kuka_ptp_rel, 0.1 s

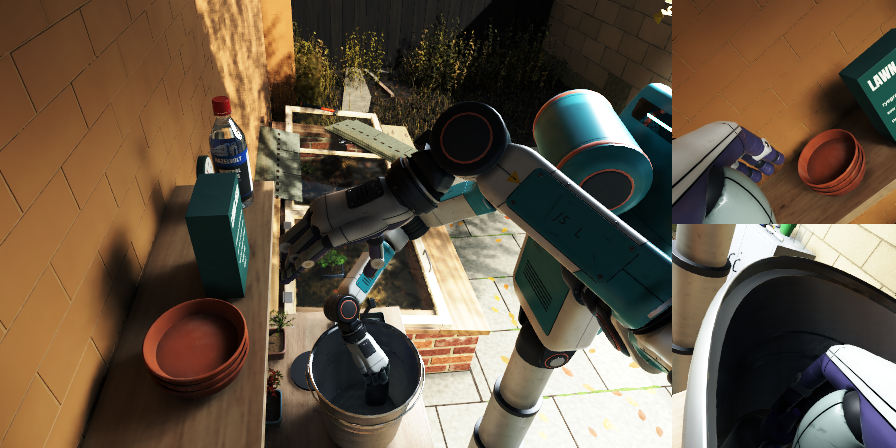R joints 47 32 -79 80 96 -71 -80, 364 -78 148, -15 -9 -98, -50 87 0, 22, tips 15 28 122, 22 65 123, 4 65 123, -12 59 119, -28 61 108. L joints 148 48 -109 97 95 -77 47, 509 211 827, 21 0 -98, -98 0 -21, 89, tips 15 5 122, 21 -99 120, 4 -100 123, -12 -100 120, -28 -99 100. Torso joints 737. Camera 532 610 1205, -6 -78 -62, -100 9 0

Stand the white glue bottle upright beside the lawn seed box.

R: PTP_REL {A1 0.02, A2 -0.08, A3 0.05, A4 -0.32, A5 0.12, A6 -0.09, A7 -0.21}
R: GRIP(7.5)
L: PTP_REL {A1 -0.20, A2 -0.24, A3 -0.03, A4 -0.29, A5 -0.01, A6 0.14, A7 -0.08}
L: GRIP(89.6)
